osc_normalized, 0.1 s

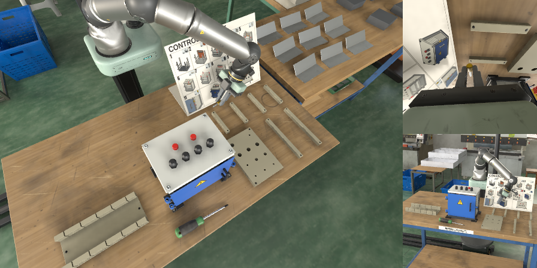R 535 273 77, 0 -44 -90, 99 13 -6, 13. Base. Camera 935 -76 750, -40 26 -88, 52 86 2

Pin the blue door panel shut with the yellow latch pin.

[0.069, 0.011, 0.082, 0.033, -0.109, -0.112, 1.00, 0.000, 0.000, 0.000]
